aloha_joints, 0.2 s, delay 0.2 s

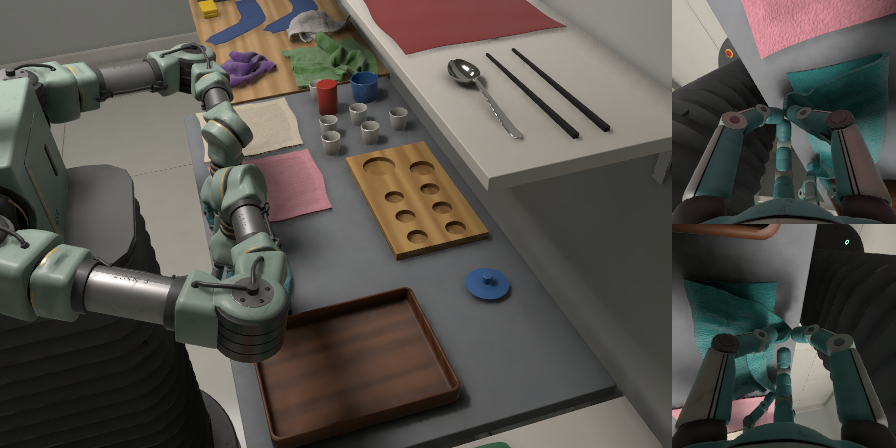R joints 78 29 -89 119 -123 103 84, 355 -66 48, -19 9 -98, -88 43 21, 20, tips 0 -17 146, 15 9 146, -16 9 146. L joints 78 30 -90 119 -125 107 63, 355 91 42, -20 -3 -98, 97 14 -21, 4, tips 0 12 144, 7 -4 142, -8 -5 142. Torso joints 329. Base. Camera 374 -932 899, 16 74 -65, 96 -26 -6
[1.359, 0.530, -1.573, 2.078, -2.175, 1.865, 1.093, 0.03, 0.000, 0.012, 0.144, 0.007, -0.004, 0.142, -0.008, -0.005, 0.142, 1.362, 0.499, -1.561, 2.081, -2.149, 1.798, 1.465, 0.14, 0.000, -0.017, 0.146, 0.015, 0.009, 0.146, -0.016, 0.009, 0.146, 0.329, 0.000, 0.000, 0.000]

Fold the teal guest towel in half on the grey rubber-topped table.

[1.368, 0.522, -1.610, 2.160, -2.302, 1.861, 1.191, 0.15, 0.000, 0.019, 0.147, 0.016, -0.010, 0.147, -0.017, -0.010, 0.147, 1.379, 0.468, -1.622, 2.152, -2.290, 1.814, 1.571, 0.15, 0.000, -0.019, 0.147, 0.016, 0.010, 0.147, -0.016, 0.009, 0.147, 0.329, 0.000, 0.000, 0.000]
